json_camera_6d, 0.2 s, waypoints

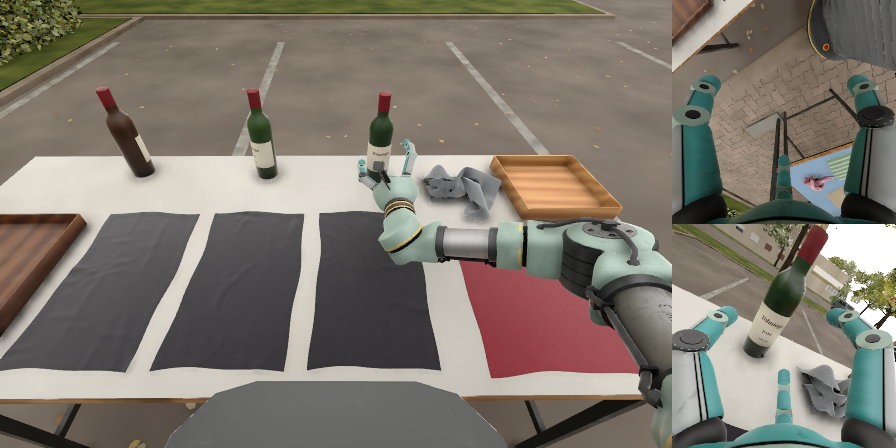R 127 -139 743, 1 -71 70, 100 0 0, 108, tips 0 -65 148, 53 30 148, -53 30 148. L -502 164 103, 0 71 71, 100 0 0, 142, tips 0 82 147, 71 -41 147, -71 -41 147. Base. Head 0 45. Camera 1361, 0 -71 -71
{"right": {"position": [0.127, -0.139, 0.743], "rotation": [0.001, -0.703, -0.711, 1.000, 0.005, -0.003], "gripper": 0.108, "thumb": [0.000, -0.065, 0.148], "index": [0.053, 0.030, 0.148], "middle": [-0.053, 0.030, 0.148]}, "left": {"position": [-0.502, 0.164, 0.103], "rotation": [0.002, -0.707, 0.707, 1.000, 0.001, -0.002], "gripper": 0.142, "thumb": [0.000, 0.082, 0.147], "index": [0.071, -0.041, 0.147], "middle": [-0.071, -0.041, 0.147]}, "base": [0.000, 0.000, 0.000], "head": [0.002, 0.784]}

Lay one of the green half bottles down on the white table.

{"right": {"position": [0.126, -0.161, 0.775], "rotation": [0.002, -0.705, -0.709, 1.000, 0.004, -0.002], "gripper": 0.125, "thumb": [0.000, -0.070, 0.147], "index": [0.062, 0.036, 0.147], "middle": [-0.062, 0.036, 0.147]}, "left": {"position": [-0.502, 0.165, 0.103], "rotation": [0.002, -0.708, 0.706, 1.000, 0.001, -0.001], "gripper": 0.142, "thumb": [0.000, 0.082, 0.147], "index": [0.071, -0.041, 0.147], "middle": [-0.071, -0.041, 0.147]}, "base": [0.000, 0.000, 0.000], "head": [0.003, 0.784]}
